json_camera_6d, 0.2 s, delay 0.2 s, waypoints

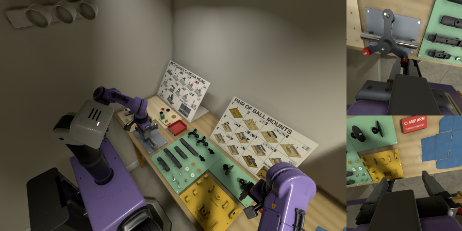R 272 306 514, 2 71 70, 61 55 -57, 94. L -155 106 878, 2 71 70, 61 55 -58, 21. Base. Camera 811, -2 -71 -70
{"right": {"position": [0.272, 0.306, 0.514], "rotation": [0.792, -0.439, 0.424, 0.610, 0.547, -0.573], "gripper": 0.094}, "left": {"position": [-0.155, 0.106, 0.878], "rotation": [0.796, -0.434, 0.423, 0.606, 0.550, -0.575], "gripper": 0.021}, "base": [0.000, 0.000, 0.000]}

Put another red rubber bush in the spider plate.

{"right": {"position": [0.272, 0.306, 0.514], "rotation": [0.792, -0.439, 0.424, 0.610, 0.547, -0.573], "gripper": 0.094}, "left": {"position": [-0.155, 0.115, 0.886], "rotation": [0.799, -0.434, 0.417, 0.602, 0.552, -0.577], "gripper": 0.018}, "base": [0.000, 0.000, 0.001]}
